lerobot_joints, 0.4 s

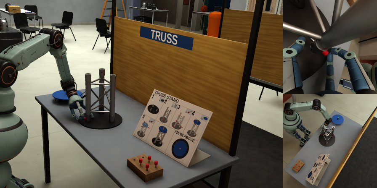R joints -21 60 90 -50 70 -123, 418 0 756, -16 -80 -58, -98 3 21, 47, tips 0 -76 147, 10 5 147, -6 4 145. Torso joints 258. Base. Camera -548 -1309 1484, 70 63 -33, 68 -73 6
{"j1.pos": -21.4, "j2.pos": 59.7, "j3.pos": 89.9, "j4.pos": -49.9, "j5.pos": 70.2, "j6.pos": -123.4, "grip.pos": 33, "thumb_x.pos": 0.0, "thumb_y.pos": -76.5, "thumb_z.pos": 146.9, "index_x.pos": 10.1, "index_y.pos": 5.2, "index_z.pos": 147.0, "middle_x.pos": -5.8, "middle_y.pos": 4.3, "middle_z.pos": 145.4, "t1.pos": 257.8, "forward.pos": 0.0, "left.pos": 0.0, "turn_left.pos": 0.0}

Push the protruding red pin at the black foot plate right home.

{"j1.pos": -23.0, "j2.pos": 58.8, "j3.pos": 89.1, "j4.pos": -48.1, "j5.pos": 72.1, "j6.pos": -124.2, "grip.pos": 100, "thumb_x.pos": 0.0, "thumb_y.pos": -81.5, "thumb_z.pos": 147.0, "index_x.pos": 71.5, "index_y.pos": 40.7, "index_z.pos": 146.8, "middle_x.pos": -70.6, "middle_y.pos": 40.8, "middle_z.pos": 146.7, "t1.pos": 257.8, "forward.pos": 0.0, "left.pos": 0.0, "turn_left.pos": 0.0}
